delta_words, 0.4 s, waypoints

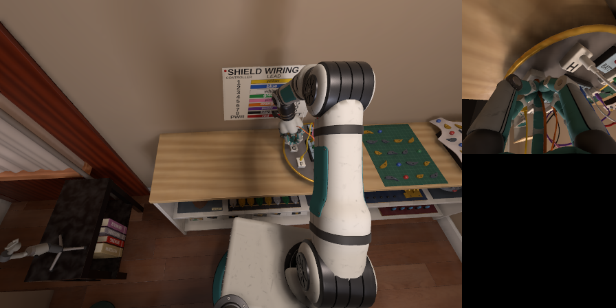R 297 771 558, 38 91 -18, 85 -42 -31, 4, tips 0 -11 143, 10 -3 143, 6 8 142, -6 8 142, -10 -3 142. Base. Camera 865, 0 85 53, 100 0 0

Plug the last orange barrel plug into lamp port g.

R down 1 tipaway 0 close 4t500500499i496501497m498497497r502497497l504501497 B500500500
